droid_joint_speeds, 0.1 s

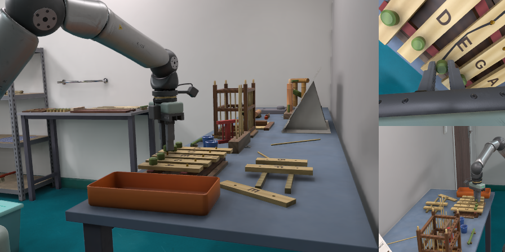R joints 83 38 62 94 -35 70 -158, 438 -341 891, 0 0 -100, -58 -81 0, 20. Torso joints 369. Camera -424 -730 1072, 93 35 -14, 35 -94 -3

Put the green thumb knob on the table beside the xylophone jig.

[0.00, 0.00, -0.10, -0.21, 0.07, 0.11, 0.14, 1.00, 0.000]
